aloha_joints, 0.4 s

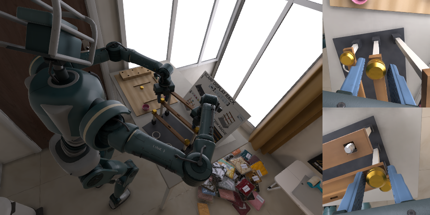R joints 84 76 -82 104 89 -93 40, 418 -404 190, -1 0 -100, -21 -98 0, 37. L joints 95 -11 -95 65 -83 86 -42, 444 -135 191, 0 0 -100, 89 -46 0, 37. Torso joints 398. Base. Camera -88 -546 869, 53 41 -74, 68 -73 8
[1.652, -0.193, -1.665, 1.126, -1.446, 1.504, -0.737, 0.33, 1.458, 1.324, -1.424, 1.809, 1.554, -1.619, 0.697, 0.33, 0.398, 0.000, 0.000, 0.000]

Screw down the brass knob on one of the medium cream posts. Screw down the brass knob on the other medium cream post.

[1.653, -0.189, -1.666, 1.133, -1.445, 1.503, -0.703, 0.00, 1.460, 1.323, -1.423, 1.809, 1.555, -1.622, 0.697, 0.00, 0.398, 0.000, 0.000, 0.000]
